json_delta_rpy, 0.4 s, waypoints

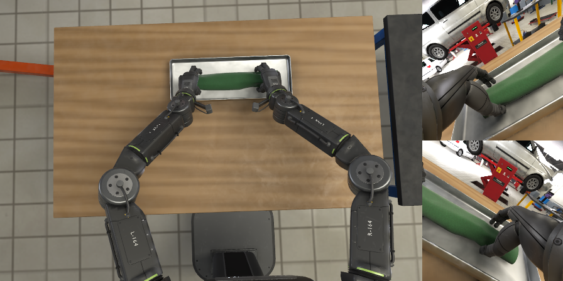R 693 -73 890, 20 23 -95, 98 0 21, 51, tips 12 8 105, 20 72 105, 5 72 105, -9 34 54, -18 33 49. L 691 134 889, 20 -22 -95, -98 0 -20, 51, tips 13 -8 105, 20 -72 106, 5 -72 105, -8 -33 54, -18 -34 47. Base. Camera 408 92 1939, 8 0 -100, -3 -100 -1

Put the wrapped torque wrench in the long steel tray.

{"right": {"position": {"x": -4.8, "y": -2.8, "z": 38.8}, "grip": 0.66, "thumb": {"thumb_x": 0.0, "thumb_y": -1.7, "thumb_z": 0.0}, "index": {"index_x": 0.0, "index_y": 1.2, "index_z": -0.2}, "middle": {"middle_x": 0.0, "middle_y": 0.3, "middle_z": 0.2}, "ring": {"ring_x": 0.0, "ring_y": -0.4, "ring_z": 0.7}, "little": {"little_x": -0.1, "little_y": 0.0, "little_z": 1.3}}, "left": {"position": {"x": -5.1, "y": 2.2, "z": 38.2}, "grip": 0.66, "thumb": {"thumb_x": 0.0, "thumb_y": 1.1, "thumb_z": 0.1}, "index": {"index_x": 0.0, "index_y": -0.2, "index_z": -0.2}, "middle": {"middle_x": -0.1, "middle_y": -1.1, "middle_z": -0.1}, "ring": {"ring_x": -0.1, "ring_y": 0.0, "ring_z": 0.6}, "little": {"little_x": 0.2, "little_y": 0.2, "little_z": 0.9}}}
